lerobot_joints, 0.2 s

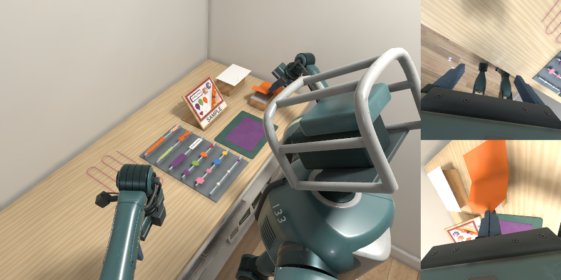R joints -39 49 77 86 -110 87 -117, 212 -729 116, 49 -16 -86, -81 27 -52, 0. L joints 101 35 -83 109 -77 100 -104, 402 111 229, 0 0 -100, 0 -100 0, 110. Torso joints 421. Base. Camera 173 420 920, 18 -68 -71, -96 -29 2
{"right_j1.pos": -39.1, "right_j2.pos": 49.5, "right_j3.pos": 77.4, "right_j4.pos": 86.4, "right_j5.pos": -110.4, "right_j6.pos": 86.5, "right_j7.pos": -117.0, "right_grip.pos": 0, "left_j1.pos": 100.8, "left_j2.pos": 35.1, "left_j3.pos": -82.7, "left_j4.pos": 109.0, "left_j5.pos": -77.1, "left_j6.pos": 99.7, "left_j7.pos": -104.4, "left_grip.pos": 100, "t1.pos": 421.2, "forward.pos": 0.0, "left.pos": 0.0, "turn_left.pos": 0.0}

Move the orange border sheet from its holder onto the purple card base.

{"right_j1.pos": -40.1, "right_j2.pos": 53.0, "right_j3.pos": 80.5, "right_j4.pos": 84.3, "right_j5.pos": -109.6, "right_j6.pos": 89.6, "right_j7.pos": -116.6, "right_grip.pos": 0, "left_j1.pos": 100.7, "left_j2.pos": 35.1, "left_j3.pos": -82.7, "left_j4.pos": 109.1, "left_j5.pos": -77.2, "left_j6.pos": 99.6, "left_j7.pos": -104.4, "left_grip.pos": 100, "t1.pos": 421.2, "forward.pos": -0.1, "left.pos": 0.0, "turn_left.pos": 0.0}
